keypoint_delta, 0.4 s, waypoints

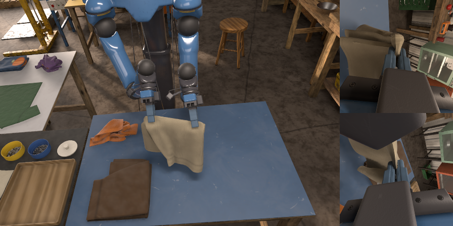R -143 779 735, 5 71 -70, -18 -69 -71, 7. L 40 779 693, 10 66 -74, -16 -73 -67, 9. Base. Camera 1911, -6 71 70, 100 8 0

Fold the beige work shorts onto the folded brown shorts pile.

R500500500499496497500502504 L500500500501502503500496497 B500500500
